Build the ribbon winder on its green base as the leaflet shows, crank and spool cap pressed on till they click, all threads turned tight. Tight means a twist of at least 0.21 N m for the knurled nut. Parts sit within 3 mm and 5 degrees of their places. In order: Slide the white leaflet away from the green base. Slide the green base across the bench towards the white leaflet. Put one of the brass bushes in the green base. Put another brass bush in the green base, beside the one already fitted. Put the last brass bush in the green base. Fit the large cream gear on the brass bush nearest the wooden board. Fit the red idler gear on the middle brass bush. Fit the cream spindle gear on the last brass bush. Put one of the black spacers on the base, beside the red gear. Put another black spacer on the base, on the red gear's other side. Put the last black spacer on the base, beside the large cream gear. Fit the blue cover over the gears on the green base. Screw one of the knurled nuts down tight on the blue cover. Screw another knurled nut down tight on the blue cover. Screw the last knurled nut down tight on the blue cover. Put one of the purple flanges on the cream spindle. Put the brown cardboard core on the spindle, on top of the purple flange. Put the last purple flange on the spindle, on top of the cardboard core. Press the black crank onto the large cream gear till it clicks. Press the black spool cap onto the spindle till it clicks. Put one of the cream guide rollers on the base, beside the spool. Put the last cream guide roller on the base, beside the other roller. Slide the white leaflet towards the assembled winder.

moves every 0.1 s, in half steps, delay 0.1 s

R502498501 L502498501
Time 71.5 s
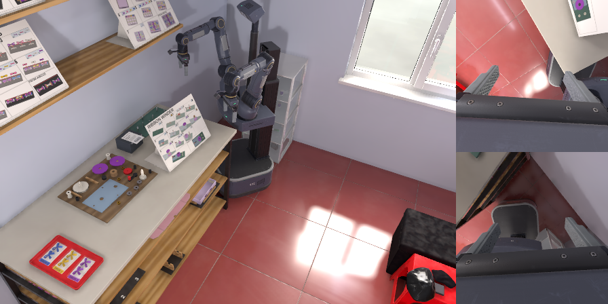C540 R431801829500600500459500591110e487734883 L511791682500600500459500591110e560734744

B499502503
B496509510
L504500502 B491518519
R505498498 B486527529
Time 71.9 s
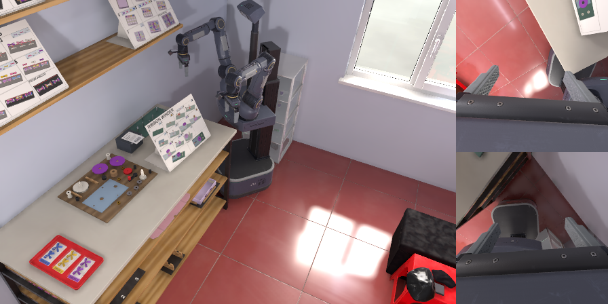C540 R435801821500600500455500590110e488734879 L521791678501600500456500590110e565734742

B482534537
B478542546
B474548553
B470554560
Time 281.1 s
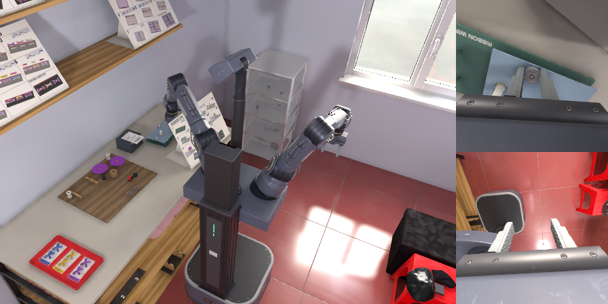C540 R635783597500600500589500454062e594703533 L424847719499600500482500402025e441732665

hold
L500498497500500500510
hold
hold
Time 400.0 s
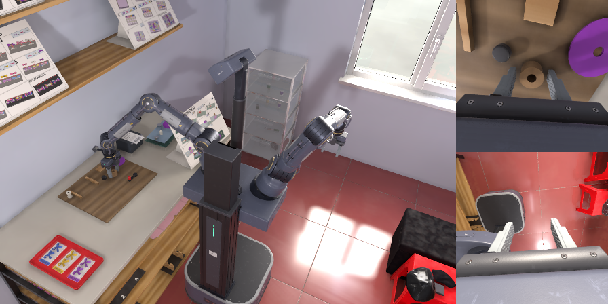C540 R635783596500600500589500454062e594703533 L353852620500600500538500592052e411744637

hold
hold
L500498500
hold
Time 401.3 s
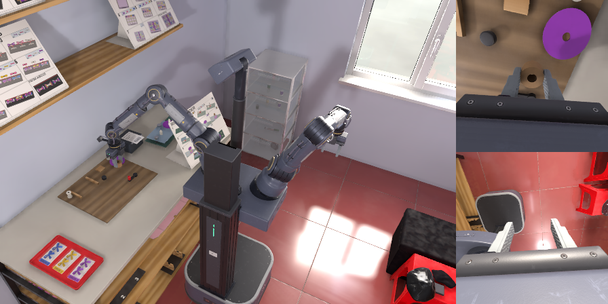C540 R635783596500600500589500454062e594703533 L362840631499600500538500592036e423730643

L571482579
L570482578
L571482579
L569482581
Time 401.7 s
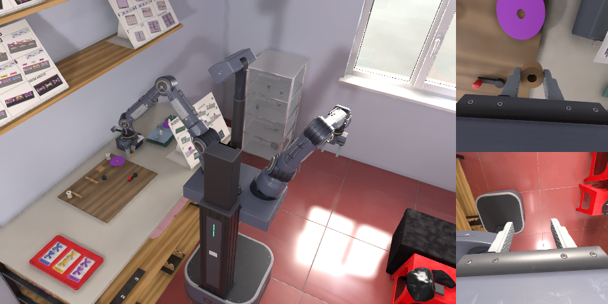C540 R635783597500600500589500454062e594703533 L379836651499600500538500592036e435721648

L569482581
L566484583
L562486588
L555488589
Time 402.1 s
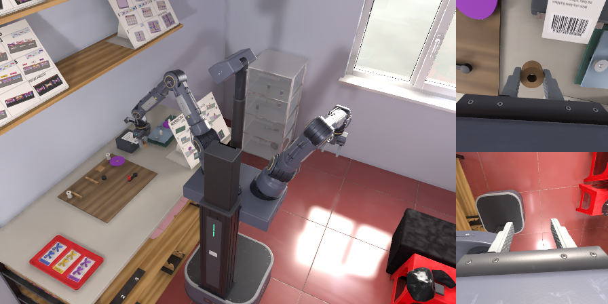C540 R635783597500600500589500454062e594703533 L393832669499600500538500592036e444717651

L552490591
L546492596502500499500
L541494599
L535496598
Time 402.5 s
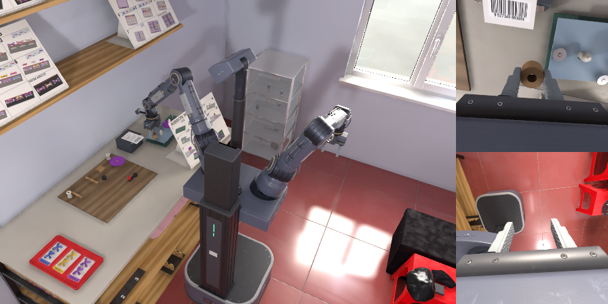C540 R635783597500600500589500454062e594703533 L403831689500600500538500592036e450718657

L533496602
L530498602
L529498600
L530498602
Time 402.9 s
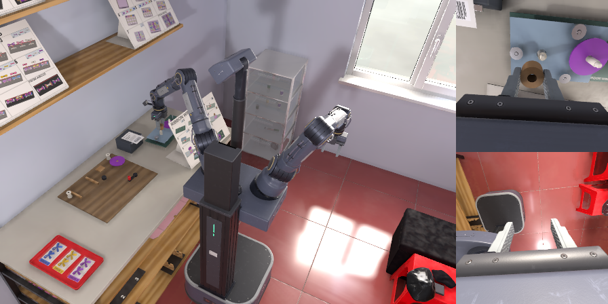C540 R635783597500600500589500454062e594703533 L409831711500600500538500592036e454725667

L529498597
L524498584
L521498572
L513504548
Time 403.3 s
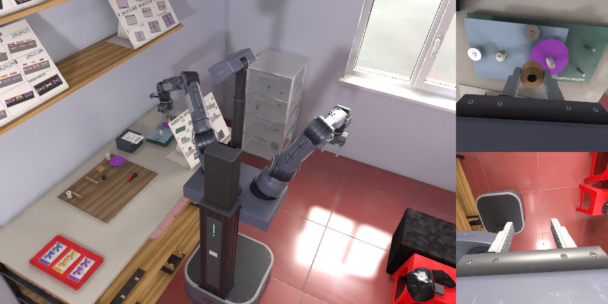C540 R635783597500600500589500454062e594703533 L414831728500600500538500592036e457734675

L507508527
L503506510
hold
hold
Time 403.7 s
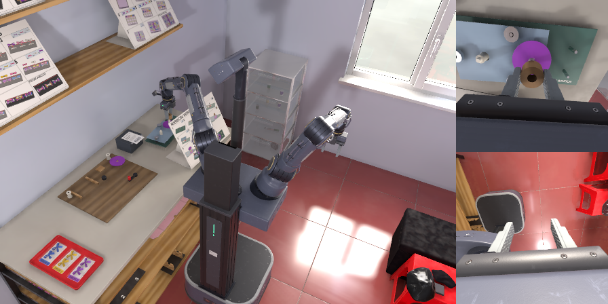C540 R635783597500600500589500454062e594703533 L416832734500600500538500592036e457737677

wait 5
L499500496
L499504496
L500508497
L502508499
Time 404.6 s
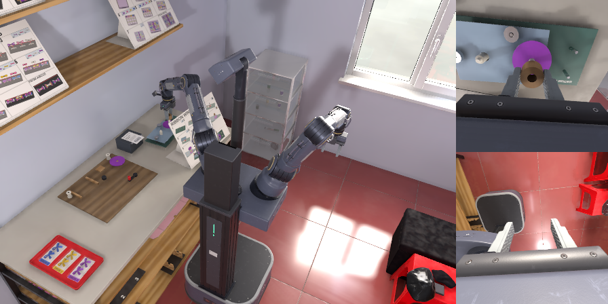C540 R635783597500600500589500454062e594703533 L416833733500600500538500592036e457738677

L502508499
L500506497
L500508497
L500508497
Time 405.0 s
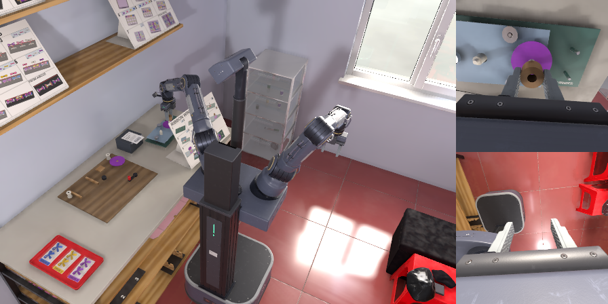C540 R635783597500600500589500454062e594703533 L416835733500600500538500592036e457738678

L499510498
L499510498
L500508497
L500502497
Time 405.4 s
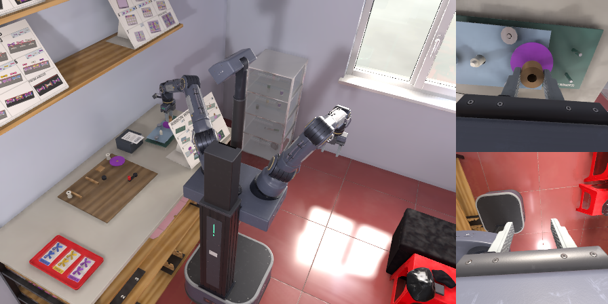C540 R635783597500600500589500454062e594703533 L416837734500600500538500592036e456740679

hold
hold
L499510498
L499522498
L500528497
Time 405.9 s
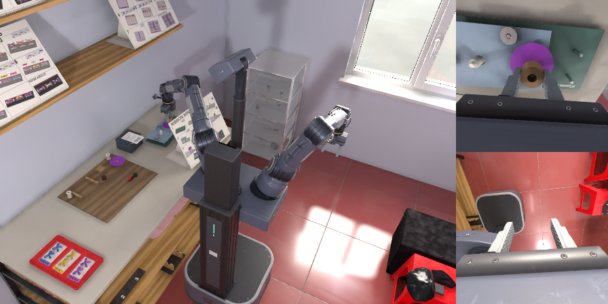C540 R635783597500600500589500454062e594703533 L416839733500600500538500592036e456741679

L500524497500500500510
L500514497
hold
hold
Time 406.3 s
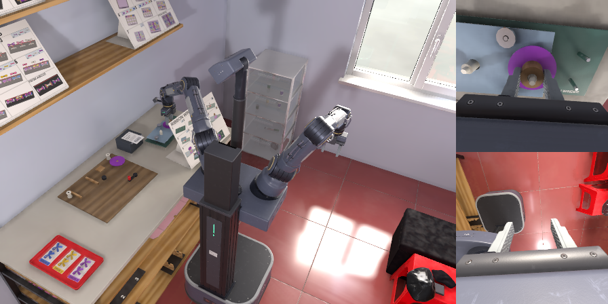C540 R635783597500600500589500454062e594703533 L416844733500600500538500592036e456743680

hold
hold
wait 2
L502476499
L500450497e511476492
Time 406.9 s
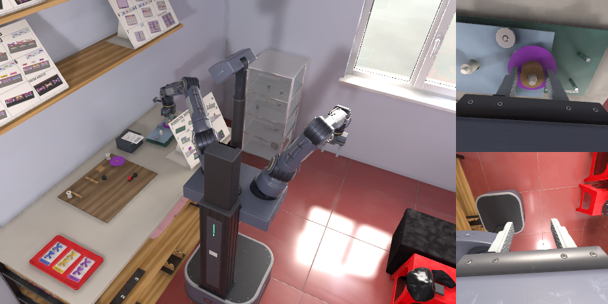C540 R635783597500600500589500454062e594703533 L416842733500600500538500592046e456742680

L493426490
L486420478500498500540
L471438457500490500540
L457472438500482500540
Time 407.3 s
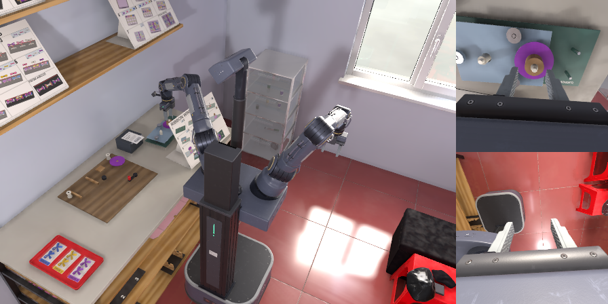C540 R635783597500600500589500454062e594703533 L414829731500600501537500593046e457733675

L443492423500476500540
L438498416500476500540
L438500412500476500540
L438498412500476500530
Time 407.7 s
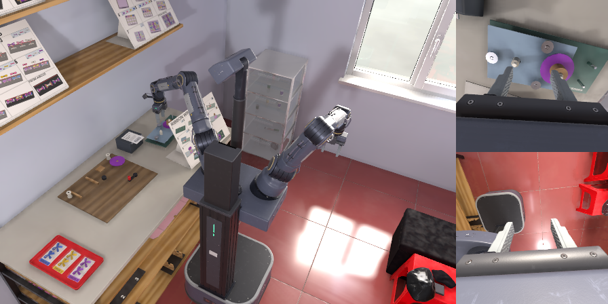C540 R635783597500600500589500454062e594703533 L400827712500600500519500598084e452728668

L434498410500476500500
L434498410500476500500
L438498412500476500500
L438498412500476500500
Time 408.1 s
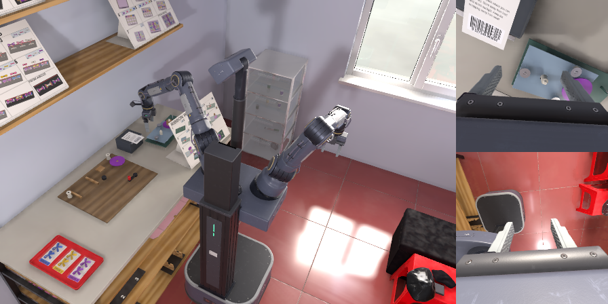C540 R635783597500600500589500454062e594703533 L388827696500600500503500600100e445726662

L436498413500476500500
L435498411500476500500
L435498411500476500500
L438500412500476500500
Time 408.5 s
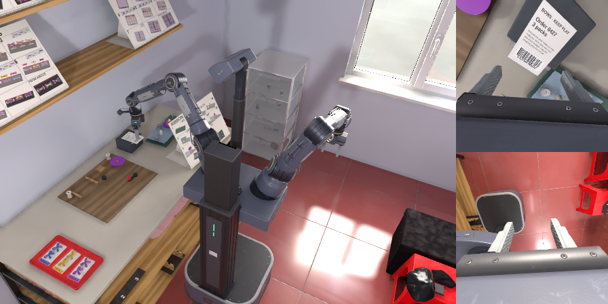C540 R635783597500600500589500454062e594703533 L374827677500600501485499599100e437727658

L436500410498476501500
L436498413500476500500
L440498418500476500500
L444504420500476500500
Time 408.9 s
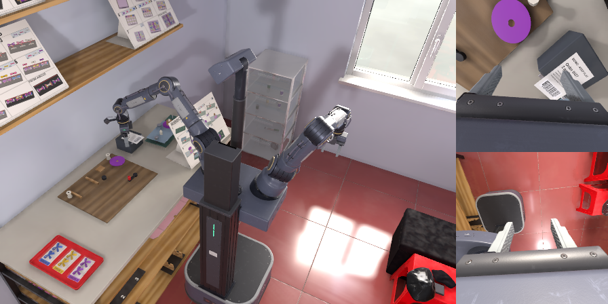C540 R635783597500600500589500454062e594703533 L361827659500600500468500595100e428732653

L452524431500480500500
L465548449500488500500
L481564474
L493566490
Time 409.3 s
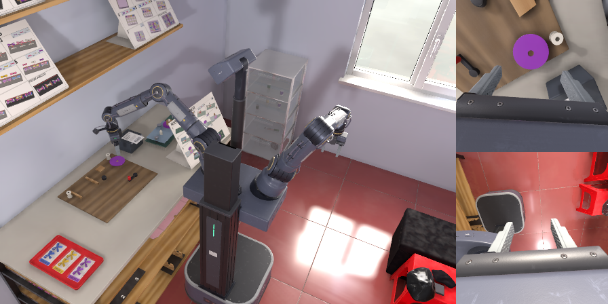C540 R635783596500600500589500454062e594703533 L351834646501600500457500590100e420741650

L500554500
L503536500
L502516499
hold
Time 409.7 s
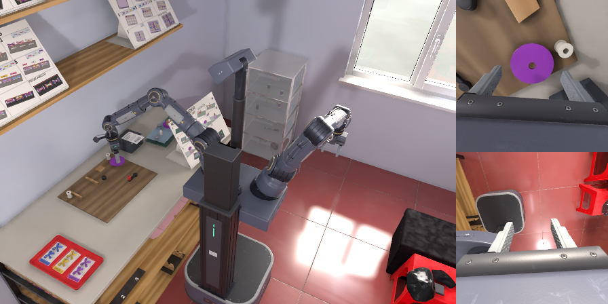C540 R635783597500600500589500454062e594703533 L351845646500600500457500590100e418745651

hold
L502498499
hold
hold
L503500500
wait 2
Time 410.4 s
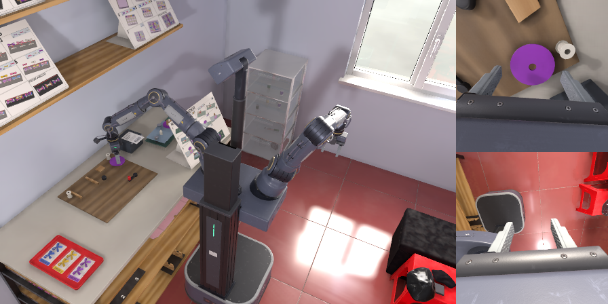C540 R635783597500600500589500454062e594703533 L351845646500600500457500590100e418745651

hold
L502512499
L501526502
L501532502
L501528502
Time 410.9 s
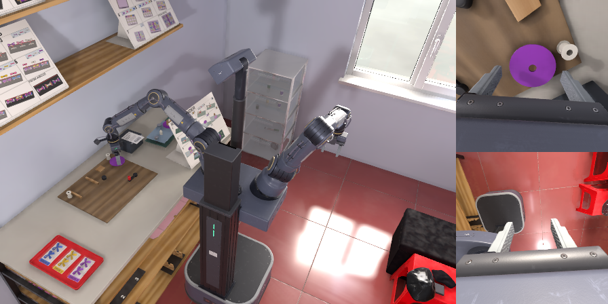C540 R635783597500600500589500454062e594703533 L351850647500600500457500590100e416748651

L502516499
hold
hold
L502498499500500500470
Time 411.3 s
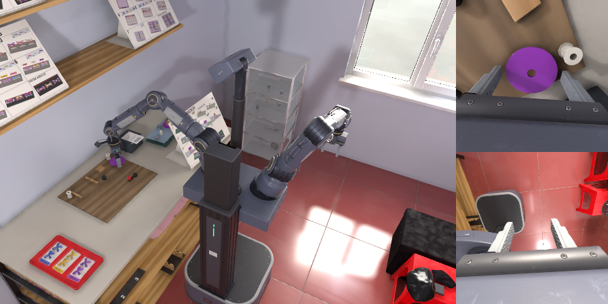C540 R635783597500600500589500454062e594703533 L351852647500600500457500590100e416750651

hold
hold
hold
hold
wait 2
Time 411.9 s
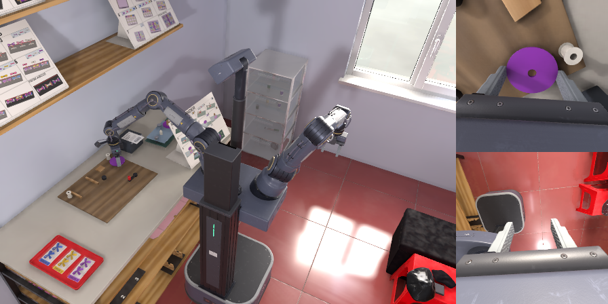C540 R635783597500600500589500454062e594703533 L351852647500600500457500590084e416750651

hold
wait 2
L502474499e509488506
L502448499
L503416500
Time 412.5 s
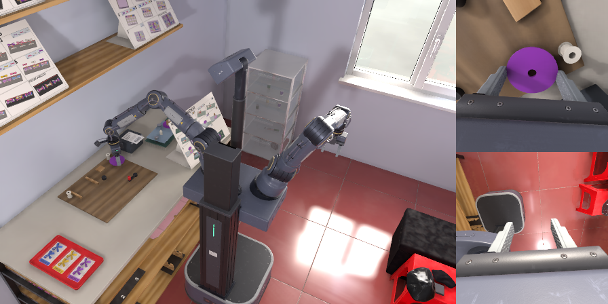C540 R635783597500600500589500454062e594703533 L351847647500600500457500590084e417747652

L506402505
L522414526500508500500
L542442551500514500500
L557472575500520500500
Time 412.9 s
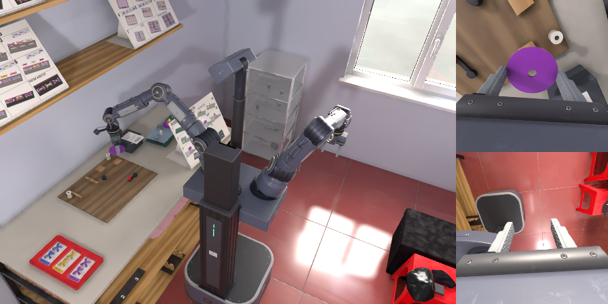C540 R635783596500600500589500454062e594703534 L356830652500600501462499592084e425735652

L564490584500524500500
L567498587500526500500
L568500589500526500500
L568498589500524500500
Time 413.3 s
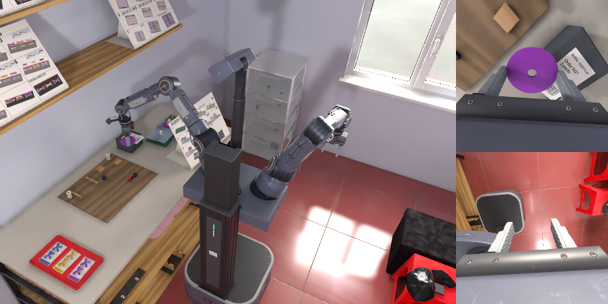C540 R635783597500600500589500454062e594703533 L369829671500600500479500598084e435729658

L567498587500524500500
L568498586500524500500
L568498589500526500500
L568498589502526499500
